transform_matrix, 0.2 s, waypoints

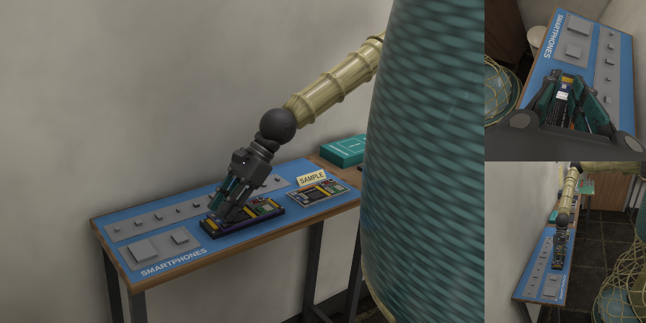R 576 -127 55, 22 60 -77, 95 -32 2, 21. Camera -2 550 636, 55 -70 -46, -78 -62 2
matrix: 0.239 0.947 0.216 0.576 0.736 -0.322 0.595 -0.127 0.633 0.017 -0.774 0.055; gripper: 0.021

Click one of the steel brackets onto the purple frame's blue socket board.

matrix: 0.245 0.945 0.215 0.577 0.737 -0.326 0.592 -0.126 0.630 0.013 -0.777 0.041; gripper: 0.017
